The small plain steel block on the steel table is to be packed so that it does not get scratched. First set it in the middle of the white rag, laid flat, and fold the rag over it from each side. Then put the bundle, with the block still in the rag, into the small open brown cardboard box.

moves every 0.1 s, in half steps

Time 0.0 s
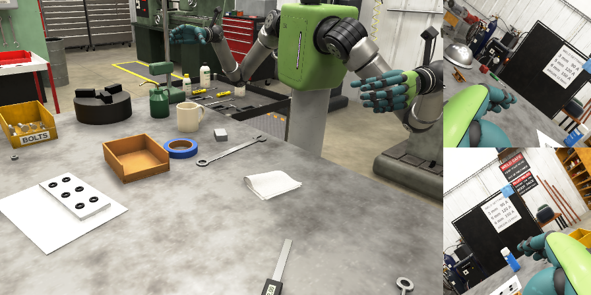C526 R470545582499517402404471496096t515488623i521606624m504606625r487607622l472604602e525608681 L574551436403520517520514597096t515512623i521394624m504394625r487393622l472396602e658598511

Lr500501500
R500502494504496502500t500506501i500494501m500494500r500494500l500496502 L492508500496504492500t500494501i500506501m500506500r500506500l500504502
R499508486512490503500t500511501i500489501m500488500r500488500l500491504 L478518501489510481500t500489501i500511501m500512500r500512500l500509504
R497512482516486505500t500511501i500488501m500488500r500488500 L470526502485514473500t500488501i500512501m500512500r500512500
R497510482516486507500t500512500i500488500m500488500r500488500l500496502 L468528504482514471500t500488500i500512500m500512500r500512500l500504502
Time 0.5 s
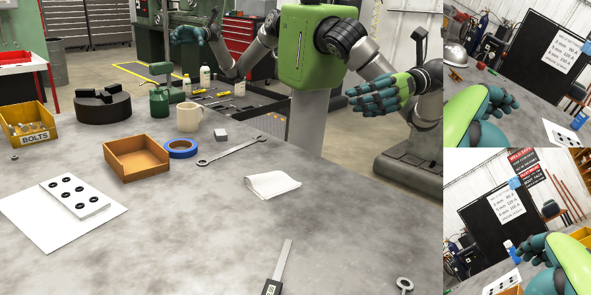C526 R470548579506526404406469486079t515500624i521593626m504594625r488594622l472596606e521603684 L569555436409536522530519594078t515500624i521407626m504406625r488406622l472404606e659595507

R497510480516486507500t500512500i500489500m500488500r500488500l501494503 L468528504480514471500t500488500i500511500m500512500r500512500l501506503
R497510480518486507500t500512500i500490500m500488500r500488500l501489503 L468528502482514471500t500493500i500504500m500507500r500506500l501509503
R497510480518486507500t500512500i500489500m500488500r500488500l500485502 L466528502482514471500t500487500i500505500m500504500r500505500l500510502
R499510480516486505500t500501500i500500499m500500499r500495500l500491500 L466528504483514473500t500499500i500502500m500502500l500504501
R499510480516486505500t501512498i500494499m500497499r500496500l500494500 L468526504483514473500t500499500i500504500m500504500r500503500l500503500
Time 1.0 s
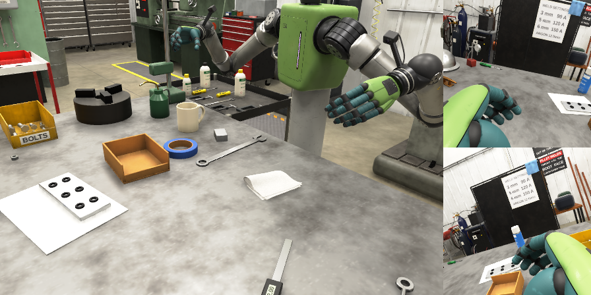C526 R470551574516542411411467468052t515514624i521580625m504581625r488578622l473581609e512595686 L561564437425562525547523585056t515487625i521417626m504416625r488417622l472414609e661588497

R497510480518486507500t500501500i500497500m500497500r500497500l500498500 L466528504482516471500t501487498i500507499m500505499
R497510480518486507500t500503500i500495500l500497500 L466528506482514471500t502471494i500515498m500508498
R499510480516486507500t499500501m500496501 L466528506482514471500t500503500i500499500m500499500e482482459
R499512480516486505500t501517497i500492499m500497499 L466528504482514471500m500497501e476486457
R499512478516486505500t500501500i500499500m500498500 L466528504482514471500
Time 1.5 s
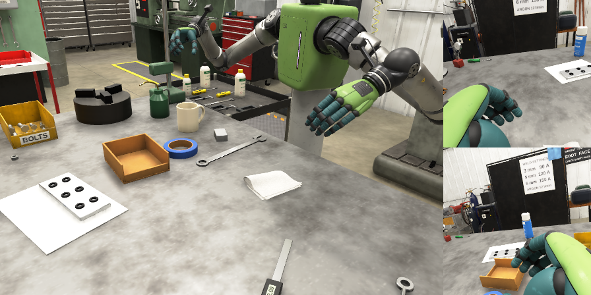C526 R470555569525557422419468451031t516526623i521571625m504574625r488575622l473577609e503588684 L552573438449584521565521573050t515484624i521420625m504419625r488418622l473416609e658581486

R499510478518486507500 L466530506482514471500
R499510480518486507500 L466530506483514473500e480468457
R499510478516486507500 L464530506483516473500e470478458
R499512478516486505500 L466528506483514473500e468476458
R499512478516486505500 L466530506482514471500
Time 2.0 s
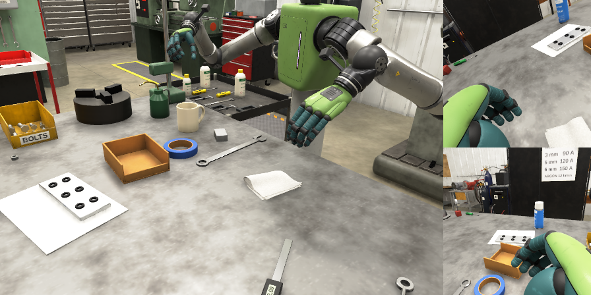C526 R471558563531570436429473436040t515519624i521574625m504574625r488575622l473577609e496583677 L544581439476596511579513561053t515487624i521419625m504419625r488418622l473416609e651573474

R499510478516486507500 L466532506482514471500
R499510478518486507500 L468534506483514473500
R499512478518486507500 L472536507483514475500e464474464
R499512478516486507500 L472546509487510481500e469488476
R499512478516486507500 L474560509e481492485
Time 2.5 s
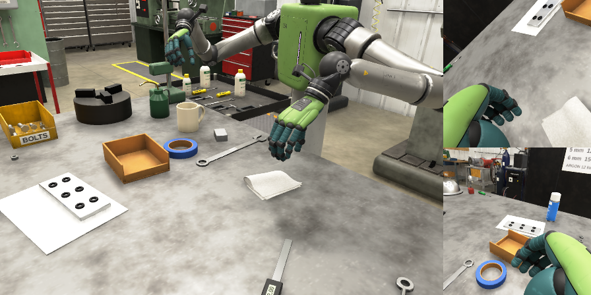C526 R470562558533582453440479423040t515519624i521574625m504574625r488575622l473577609e489578669 L537593441498600499586502550054t515487624i521419625m504419625r488418622l473416609e643564464

R501510478516486507500 L479570511e494492494
R501512478518486505500 L483576513
R499510484514490503500 L489556511
L496524504
hold
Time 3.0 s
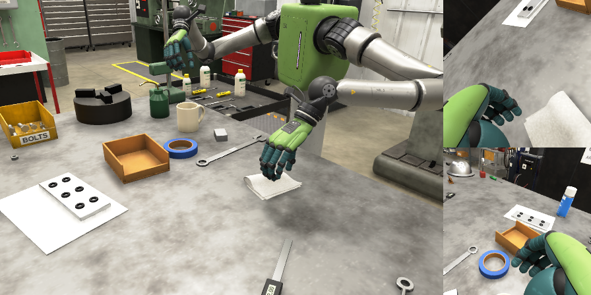C526 R470564555534587465448487416040t515519624i521574625m504574625r488575622l473577609e485573661 L534606443498600499586502550054t515487624i521419625m504419625r488418622l473416609e641562463

hold
L498504500
L494522502
L490542501
L490550501
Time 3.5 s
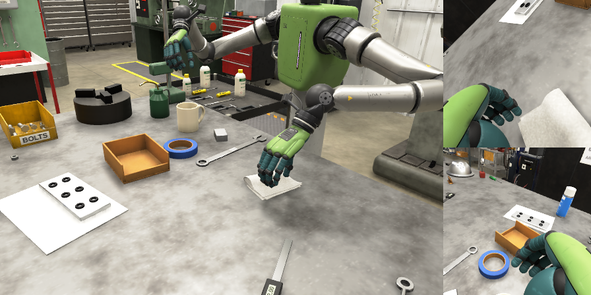C526 R470564555534587465447486416040t515519624i521574625m504574625r488575622l473577609e485573661 L532612443498600499586502550054t515487624i521419625m504419625r488418622l473416609e640562462

L492544500500498500500
L496534500e492490492
L498526500
L500516500
hold
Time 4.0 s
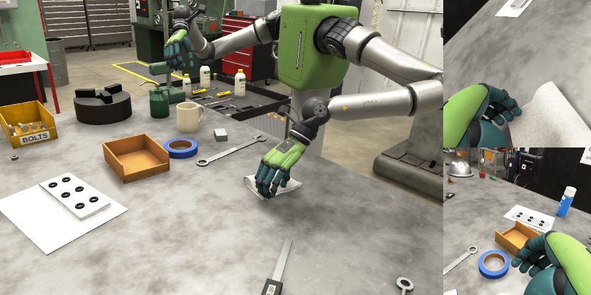C526 R470564555534587465447486416040t515519624i521574625m504574625r488575622l473577609e485573661 L531619443498600499586502551054t515488624i521419625m504419625r488418622l473416609e639560460

hold
L502508500
L500510500
hold
R500500498 L502510500
hold
Li500498500
Lt501495500i500502500m500502500r500503500l500502500
Lt500494500i500505500m500505500r500505500l500505500
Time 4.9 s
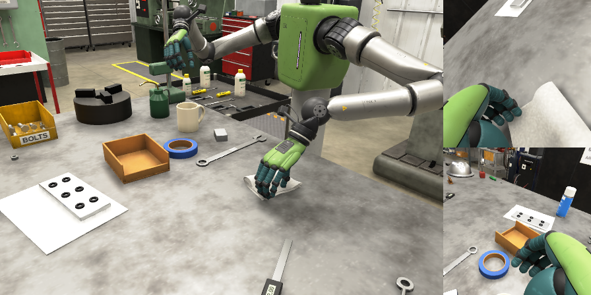C526 R471564555534587465447486416040t515519624i521574625m504574625r488575622l473577609e485573661 L531619443498600499586502551054t515488624i521420625m504419625r488418622l473417609e638560460

Lr500505500
Li500505500m500505500r500505500l500504500
Lt501495500i500505500m500505500r500505500l500505500
Li500505500m500505500r500505500
Lt501495500i500505500m500505500r500505500l500504500
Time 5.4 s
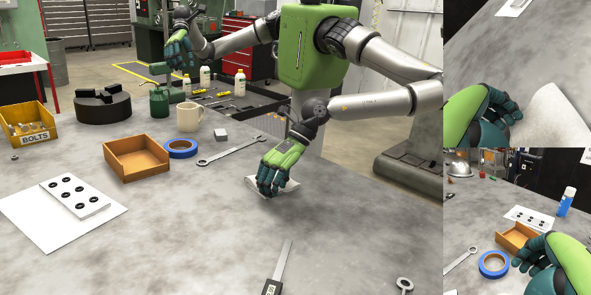C526 R470564555534587465447486416040t515519624i521574625m504574625r488575622l473577609e485573661 L531619443498600499586502551043t514485624i521427625m504427625r488427622l473425609e638560460

Lt501495500i500505500m500505500r500505500l500505500
Li500505500m500505500r500505500l500505500
Lt501495500i500505500m500505500r500505500l500505500
Lt501494500i500506500m500505500r500505500l500505500
Li500506500m500505500r500505500l500505500
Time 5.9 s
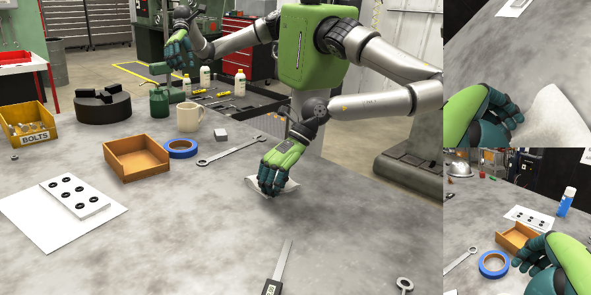C526 R470564555534587465447486416040t515519624i521574625m504574625r488575622l473577609e485573661 L531619443498600499586502551034t514483624i521432626m504434625r488435622l472432609e638560460

Lt501494500i500506500m500505500r500505500l500505500
Lt501494500i500507499m500505500r500505500l500505500
Lt501493500i500507499m500505500r500505500l500505500
Lt501493500i500507499m500505500r500505500l500505500
Lt501497500i500506500m500505500r500505500l500506500
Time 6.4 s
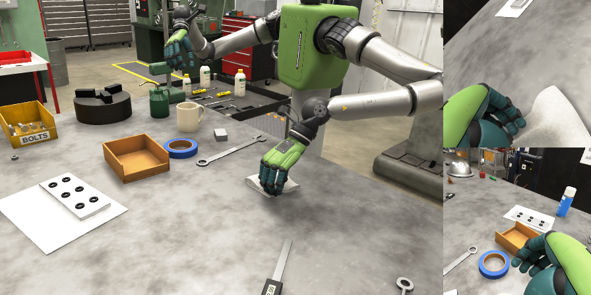C526 R471564555534587465447486416040t515519624i521574625m504574625r488575622l473577609e485573661 L531619443498600499586502551023t514479625i521440625m504442625r488443622l472441609e638560460

Li500505500m500505500r500505500l500506500
Li500506500m500505500r500506500l500506500
Li500507500m500506500r500506500l500506500
Li500508499m500506500r500505500
Li500509498m500506500
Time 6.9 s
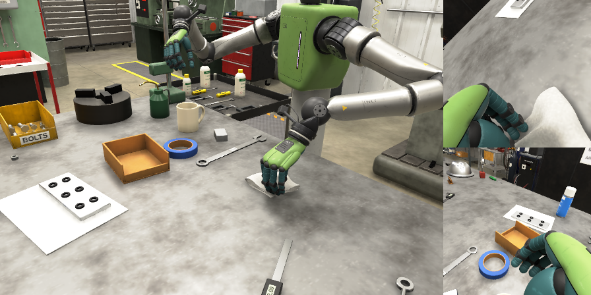C526 R470564555534587465447486416040t515519624i521574625m504574625r488575622l473577609e485573661 L531619443498600499586502551017t515480625i521447626m504449626r488452622l472450610e638560460

Lt501488499i500506498m500502499
Lt501482497i499507498m500503498
Lt502477495i499508497m500505497
hold
Li500508497
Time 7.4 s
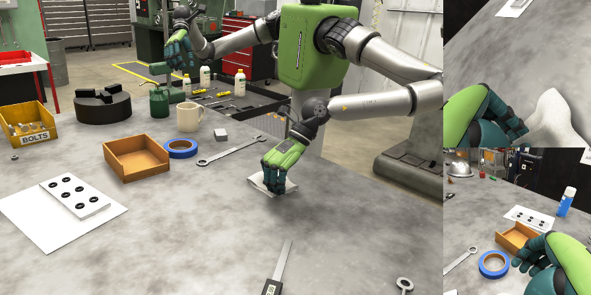C526 R470564555534587465447486416040t515519624i521574625m504574625r488575622l473577609e485573661 L531619443498600499586502551006t514473624i521452625m504453625r488453622l472451609e638560460

Lt502482496m501504499
Lt502481496i499509497
Lm501505498
L502492502t502481495m500505498
L502466500t502481495
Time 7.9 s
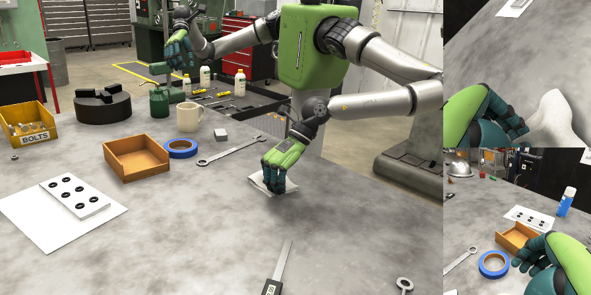C526 R470564554534587465447486416040t515519624i521574625m504574625r488575622l473577609e485573661 L531618443499600499586502551005t514472625i522452625m504452626r488453622l472451609e639560460

L500446500
L498438504
L493436510500502502500
L485432519500506504500
L476428533502510506500
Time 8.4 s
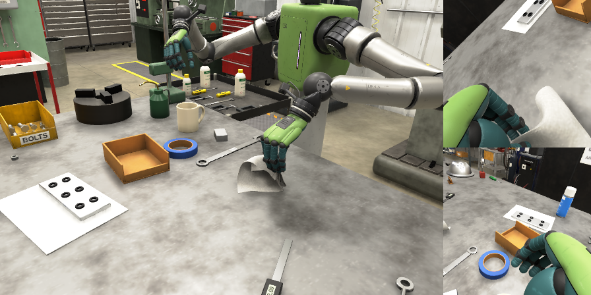C526 R470564554534587465447486416040t515519624i521574625m504574625r488575622l473577609e485573661 L530602446497600499587503549005t514472625i522452625m503452626r488453622l472451609e638561460

L466426546502512508500e477472481
L461426552502512508500
L459428554504512508500
L459428554505512510500
L459428554503514510500
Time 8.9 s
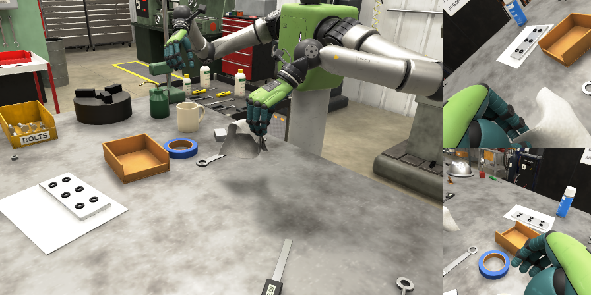C526 R470564554534587465447486416040t515519624i521574625m504574625r488575622l473577609e485573661 L519582459489599503591509540005t515472625i522452625m503452626r488453622l472451609e631552455

L459430556503514510500
L457432556505514510500
L455436558505514510500
L453440561505514512500
L453440563503514512500
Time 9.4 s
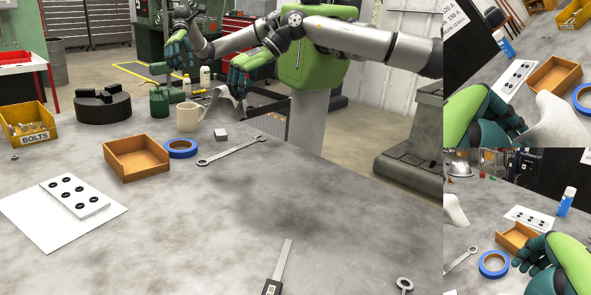C526 R470564554534587465447486416040t515519624i521574625m504574625r488575622l473577609e485573661 L507564476480598507595517528005t515471625i522451625m503452626r488453622l472451609e620536450

L453440563503514512500
L451440563505516512500e454440498
L453442561505516512500
L468462544502510508500
L487482519
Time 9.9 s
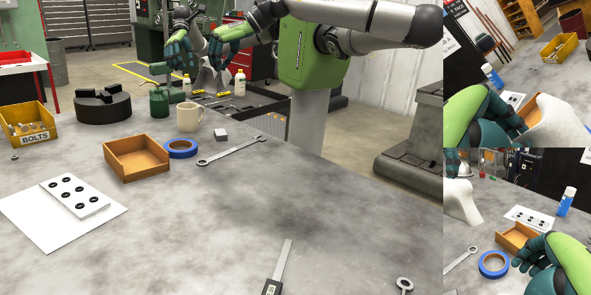C526 R470564554534587465447486416040t515519624i521574625m504574625r488575622l473577609e485573661 L495549492473595513595525516005t516471625i522451625m503452626r488453622l472451609e608520450

L498496502
L500500498502500502500
hold
hold
hold
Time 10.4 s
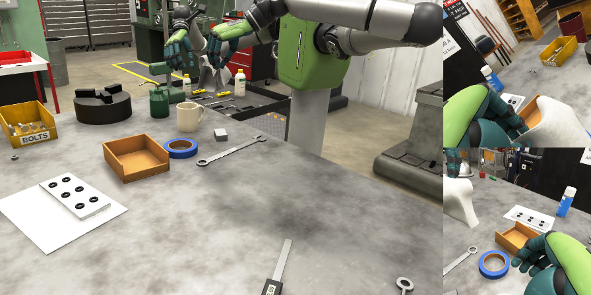C526 R470564554534587465447486416040t515519624i521574625m504574625r488575622l473577609e485573661 L494549492472595513595526516005t516471625i522451625m503452626r488453622l472451609e608520450

hold
hold
hold
hold
hold
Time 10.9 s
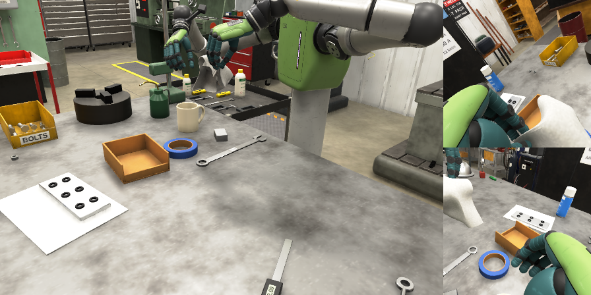C526 R470564554534587465447486416040t515519624i521574625m504574625r488575622l473577609e485573661 L494549492472595513595526516005t516471625i522451625m503452626r488453622l472451609e608520450

hold
hold
hold
hold
hold
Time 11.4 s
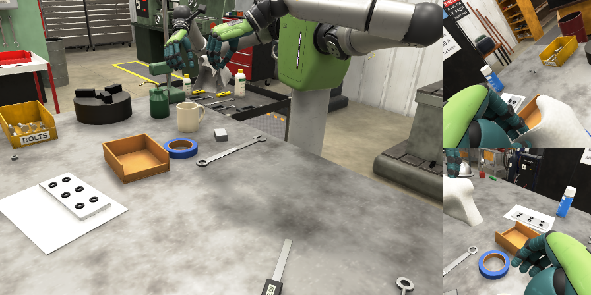C526 R470564554534587465447486416040t515519624i521574625m504574625r488575622l473577609e485573661 L494549492472595513595526516005t516471625i522451625m503452626r488453622l472451609e608520450

hold
hold
hold
hold
hold
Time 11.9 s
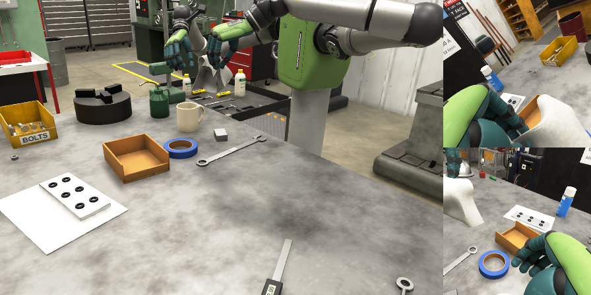C526 R470564554534587465447486416040t515519624i521574625m504574625r488575622l473577609e485573661 L494549492472595513595526516005t516471625i522451625m503452626r488453622l472451609e608520450

hold
hold
hold
hold
hold
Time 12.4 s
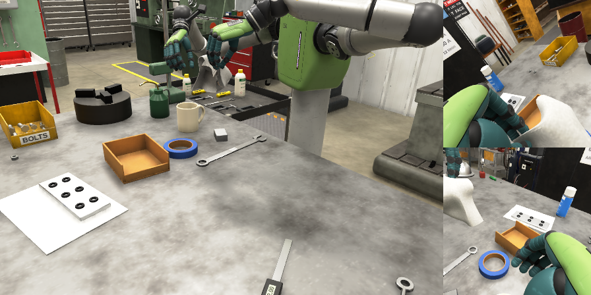C526 R470564554534587465447486416040t515519624i521574625m504574625r488575622l473577609e485573661 L494549492472595513595526516005t516471625i522451625m503452626r488453622l472451609e608520450

hold
hold
hold
hold
R496512464500490502500 L500500500500512500500
R492526430500478500500 L500500498500524500500
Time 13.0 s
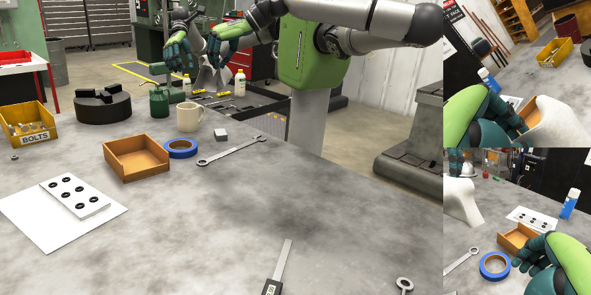C526 R470566550535588467452486413040t515519624i521574625m504574625r488575622l473577609e484574659 L494549492473595515596526510005t516471625i522451625m503452626r488453622l472451609e608520450

R489530412500474500500 L498502494500530500500
R490530414500476500500 L498500498500530500500
R492528418500476500500 L500498500500528500500
R496530418498478500500 L500498498500528500500
R504528424498480502500 L498500498500530502500
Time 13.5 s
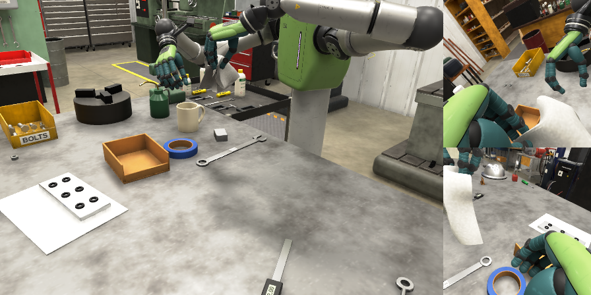C526 R469574527542587476473486405040t515519624i521574625m504574625r488575622l473577609e483573635 L494549492478595521595525484005t517471625i522451625m503452626r488453622l472451609e608522450

R513526433500484502500 L498498500500528502500
R523524437500486500500 L500498500502516502500
R527522445500490500500
R520514467
R505504490
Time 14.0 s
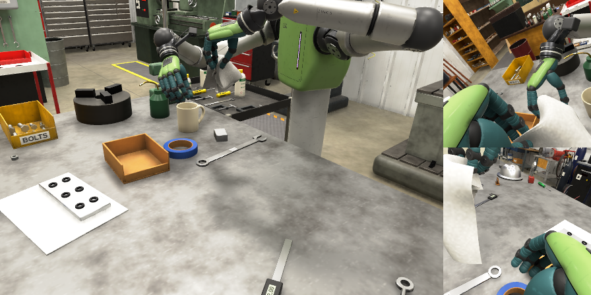C526 R474579514544587480483487402040t515519624i521574625m504574625r488575622l473577609e485572621 L494549492480595524593526475004t517471625i522451625m503452626r488453622l472451609e607522450

hold
hold
hold
hold
hold
